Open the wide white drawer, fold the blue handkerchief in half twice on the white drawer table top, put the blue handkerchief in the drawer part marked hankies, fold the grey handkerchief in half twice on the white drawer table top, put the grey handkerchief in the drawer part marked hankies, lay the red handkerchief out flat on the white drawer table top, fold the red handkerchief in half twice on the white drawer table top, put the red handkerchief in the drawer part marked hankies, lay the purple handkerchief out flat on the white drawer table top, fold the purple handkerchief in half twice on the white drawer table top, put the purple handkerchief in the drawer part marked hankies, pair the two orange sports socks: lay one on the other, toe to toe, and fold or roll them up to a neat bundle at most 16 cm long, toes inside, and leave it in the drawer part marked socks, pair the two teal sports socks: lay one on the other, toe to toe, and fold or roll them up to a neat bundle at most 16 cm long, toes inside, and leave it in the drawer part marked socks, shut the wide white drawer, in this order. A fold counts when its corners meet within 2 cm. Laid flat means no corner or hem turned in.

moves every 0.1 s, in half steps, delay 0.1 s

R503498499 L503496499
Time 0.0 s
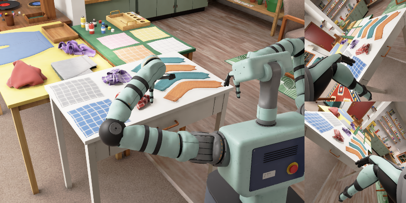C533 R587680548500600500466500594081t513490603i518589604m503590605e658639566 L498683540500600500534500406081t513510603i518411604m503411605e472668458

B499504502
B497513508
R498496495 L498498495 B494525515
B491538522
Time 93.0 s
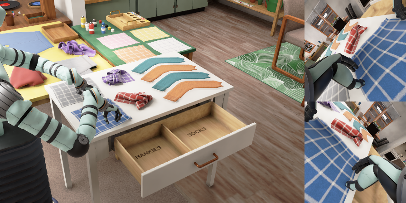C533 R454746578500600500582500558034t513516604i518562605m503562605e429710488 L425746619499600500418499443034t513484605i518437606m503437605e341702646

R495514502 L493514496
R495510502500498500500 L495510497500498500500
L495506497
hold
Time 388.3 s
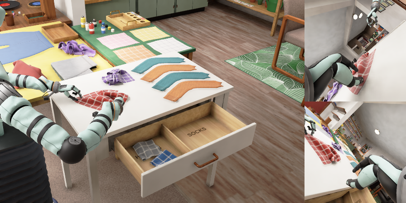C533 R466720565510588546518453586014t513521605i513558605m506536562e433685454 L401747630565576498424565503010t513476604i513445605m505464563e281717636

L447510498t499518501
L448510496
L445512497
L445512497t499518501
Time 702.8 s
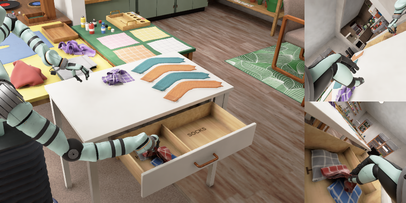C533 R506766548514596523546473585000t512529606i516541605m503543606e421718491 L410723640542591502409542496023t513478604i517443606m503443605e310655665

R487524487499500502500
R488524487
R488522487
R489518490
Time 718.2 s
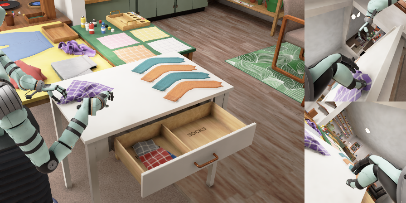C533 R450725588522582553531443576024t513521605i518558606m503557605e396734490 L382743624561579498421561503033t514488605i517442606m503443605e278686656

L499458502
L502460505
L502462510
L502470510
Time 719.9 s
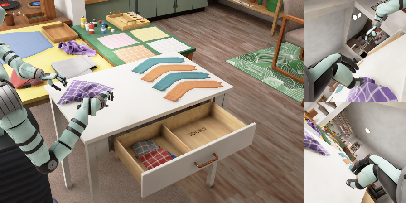C533 R450725588522582553531442576024t513521605i518558606m503557605e396734490 L383729627561579498421561503025t513480604i517442606m503443605e278675659

B500504500
B500517500
B500532501
B500543501
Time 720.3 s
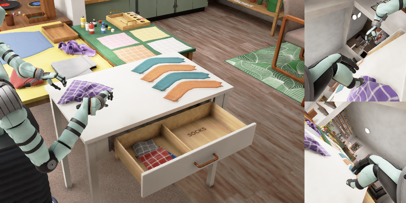C533 R448725591521581554531442575024t513521605i518558606m503557605e394734493 L382728630561580499421561504025t513480604i517442606m503443605e276675661

B500546501
R493500505500500500500 B500541501
B500529500
B500514500
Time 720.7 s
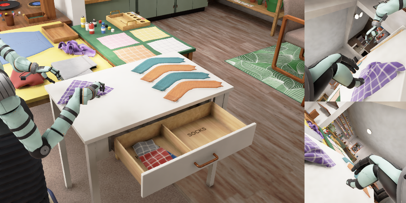C533 R436725610522582553530443576024t513521605i518558606m503557605e384734509 L369729649561579498421561503025t513480604i517442606m503443605e265675677

hold
hold
hold
hold
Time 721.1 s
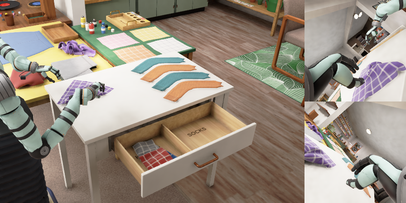C533 R437725608521582554531442575024t513521605i518558606m503557605e382734511 L370728648561579499421561503025t513480604i517442606m503443605e264675680

hold
hold
hold
hold
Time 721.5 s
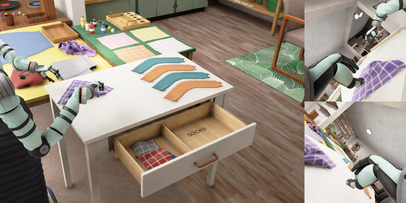C533 R435725610521582553531442576024t513521605i518558606m503557605e382734512 L369729649561579498421561503025t513480604i517442606m503443605e263675680

hold
R500500518e530486521 L504500511t500499500i500501500
R503500544e547478532 L512500526501500503500t500497499i500504499m500501499
R507502562e558470545 L521500539500500504500t500499500i500501500m500501500
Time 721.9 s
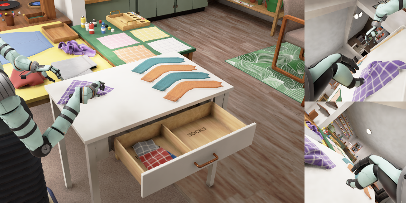C533 R436725613521582554531442576024t513521605i518558606m503557605e383733512 L370728650561579498421561503024t513479604i517443606m503443605e264674680

R510504574497502501500e556468559 L526502546500500504500t500498500i500502500
R509504576e554462563 L526500546500500504500t500494499i500503499m500502500
R506504572e556456559 L525500544500500504500t499500500i500499500m500499500
R506504568500500500500e556452554 L522500542502500505500m500499500
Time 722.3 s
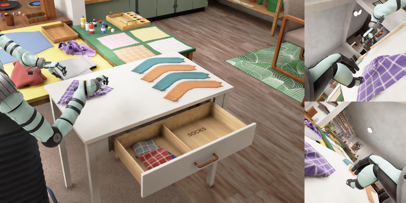C533 R439726629521583552532444576024t513521605i518558606m503557605e393728522 L377728661558582498418558503018t513475604i517446605m503444605e267673681

R506506563e552450557 L521500539502498505500
R508508560e532456565 L520500537500498504500
R505508556497500501500e513462572 L518502536500500504500
R502510555e510460570 L516504535502500505500
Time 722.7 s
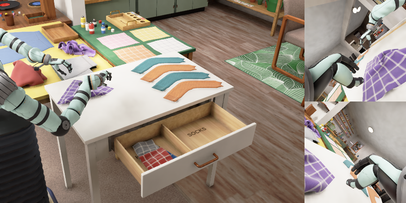C533 R442728644521583552532444577024t513521605i518558606m503557605e400721532 L382729670555584498416555503022t512478604i517443605m503443605e271672683

R502512550 L516506530500500504500
R503518548 L517514529
R498524548 L516522530501498503500
R497528546500500500500 L514532529
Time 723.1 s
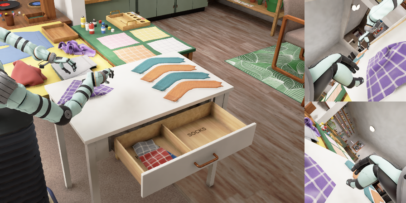C533 R443732656521584551532445577024t513521605i518558606m503557605e400715544 L386731677552585497415552503022t512478604i517443605m503443605e274673683

R496532540 L514536525501500503500
R490534529 L509538518
R487532516499498502500 L505536512
R483528503 L502532505502498501500
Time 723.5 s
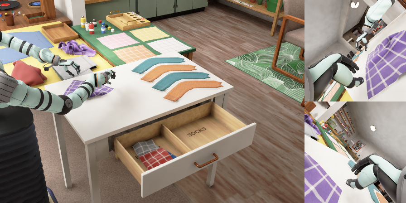C533 R444739666521584551532445577024t513521605i518558606m503557605e399708554 L389739683550586497414550503022t512478604i517443605m503443605e278681682

R482522491 L498528499
R474522489501496503500 L497526496
R476522486 L497524496
R479518483498496504500 L496518498
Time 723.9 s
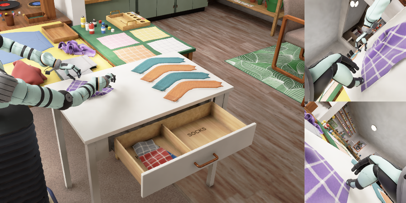C533 R444746667519584551532445578024t513521605i518558606m503557605e399703559 L390746684550586498414550503022t512478604i517443605m503443605e278690680

R488504483499496502500 L497512496
R495494479 L499506497
Rt499494502
Rt499493501 Lt501502501
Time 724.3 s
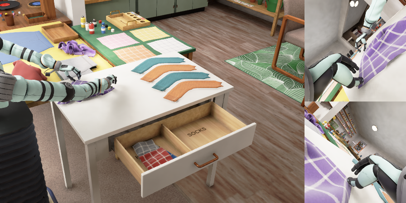C533 R445748668518584551531446578019t514526604i518558606m503557605e401697562 L389747683550586498414550503021t512477604i517443605m503443605e278691679

Rt498492501
Lt500503501
Rt498491502 L499502497t500504501
Rt498490502
Rt498490502 Lt500505501
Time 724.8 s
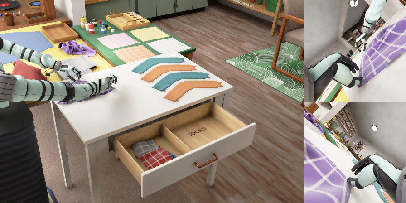C533 R446747668518584551531446578020t514525604i518558606m503557605e401696562 L389747683550587498414550503021t513476604i517443605m503443605e278691679

R479494479t497489501
R481496479e502482510 Lt500506501
Rt497489501e503478513
R482498478500500500500t498489501 Lt501506501
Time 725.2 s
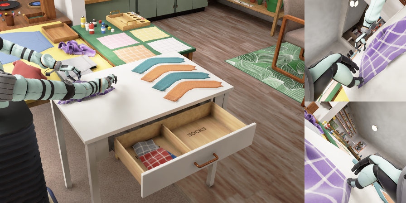C533 R446747668517584551531446578021t513524604i518558606m503557605e401694564 L390747683550586498414550503021t512477604i517443605m503443605e279691679

Rt498489501e503490504
R479498476e505486503 Lt501507501
Re505486503
R478498473e505484503
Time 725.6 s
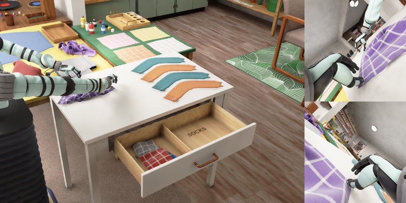C533 R446747668518584552531445578023t513522604i518558606m503557605e402689567 L390747683550586498414550503022t513477604i517443605m503443605e279691679

R474494471500500500500e516474499 Lt500507501
R471486472500502496500e525468495 Lt500508501
R470482474499506497500t498492501e522480491
R472480479498506499500t499495501e513498488
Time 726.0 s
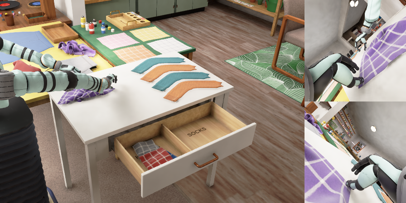C533 R446746667520583552531444577028t512517605i518558606m503557605e406683566 L390747684550586498414550503022t513477604i517443605m503443605e279691679

R474480485498504499500t501503500e503506495
R476484486499504497500t502508500e497504501 Lt500508501
R480488486499504497500t502508499
Rt501506499
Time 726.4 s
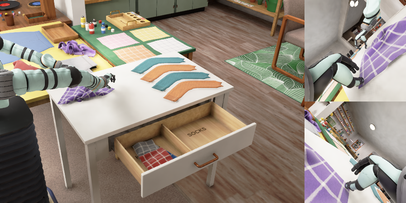C533 R443744665524583550534445576029t511516605i518558606m503557605e410677564 L390747683550587498414550503022t513478604i517443605m503443605e278691679

R490494493
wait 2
Lt500509501
hold
R491498496502498501500
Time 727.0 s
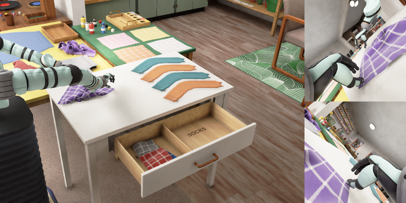C533 R443744664525584549535445576023t513521604i518558606m503557605e411676564 L390747684550586498414550503022t513478604i517443605m503443605e278691679

R493502496502496501500
R493502496502494501500 Lt500509502
R493502496504494502500
R490498497504494502500
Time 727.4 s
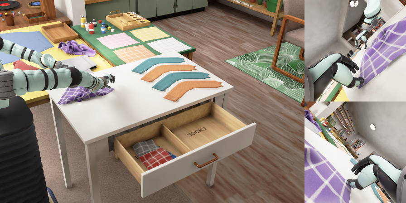C533 R443745665523584550534445577023t513521604i518558606m503557605e410679564 L390747684550586498414550503022t513478604i517443605m503443605e278691679

R489502490504494502500
R489500486
hold
R485490486500500500500t499495501 Lt500510500
